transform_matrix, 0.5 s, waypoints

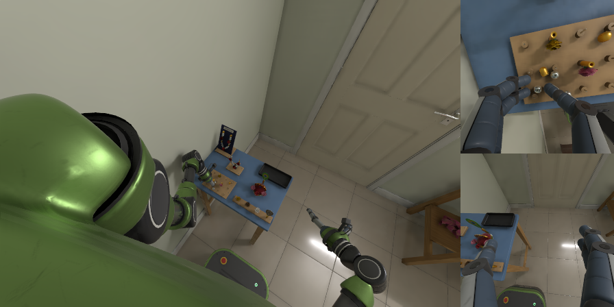R 465 -189 275, 76 11 -64, 14 -99 0, 126, tips 0 -75 146, 12 74 147, -12 74 147. L 428 404 32, 20 3 -98, -26 -96 -9, 20, tips 0 19 145, 12 -18 146, -12 -18 147. Base. Head 32 56. Camera 93 40 1024, 47 30 -83, 54 -84 0
right matrix: 0.636 0.144 0.758 0.465 0.093 -0.990 0.110 -0.189 0.766 0.001 -0.643 0.275; gripper: 0.126; thumb: 0.000 -0.075 0.146; index: 0.012 0.074 0.147; middle: -0.012 0.074 0.147
left matrix: 0.944 -0.261 0.201 0.428 -0.273 -0.961 0.033 0.404 0.185 -0.086 -0.979 0.032; gripper: 0.020; thumb: 0.000 0.019 0.145; index: 0.012 -0.018 0.146; middle: -0.012 -0.018 0.147
base: 0.000 0.000 0.000
head: 0.567 0.972

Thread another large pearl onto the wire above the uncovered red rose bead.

right matrix: 0.641 0.142 0.754 0.465 0.094 -0.990 0.107 -0.189 0.762 0.002 -0.648 0.275
left matrix: 0.942 -0.262 0.208 0.428 -0.273 -0.962 0.027 0.404 0.193 -0.082 -0.978 0.028; gripper: 0.015; thumb: 0.000 0.014 0.145; index: 0.012 -0.014 0.146; middle: -0.012 -0.013 0.147
head: 0.566 0.972
